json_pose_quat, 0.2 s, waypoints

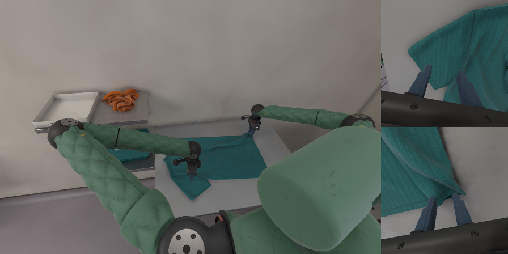R 862 -315 50, -3 0 -100, 100 -6 -3, 29. L 514 174 111, 0 0 -100, 99 -11 0, 47. Base. Camera -29 252 966, 73 -9 -67, -11 -99 2
{"right": {"position": [0.862, -0.315, 0.050], "rotation": [0.009, -0.728, -0.685, 0.011], "gripper": 0.029}, "left": {"position": [0.514, 0.174, 0.111], "rotation": [0.000, 0.745, 0.667, 0.000], "gripper": 0.047}, "base": [0.000, 0.000, 0.000]}

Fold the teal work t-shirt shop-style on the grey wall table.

{"right": {"position": [0.859, -0.320, 0.043], "rotation": [0.009, -0.729, -0.685, 0.011]}, "left": {"position": [0.480, 0.176, 0.101], "rotation": [0.000, 0.755, 0.655, 0.000], "gripper": 0.040}}
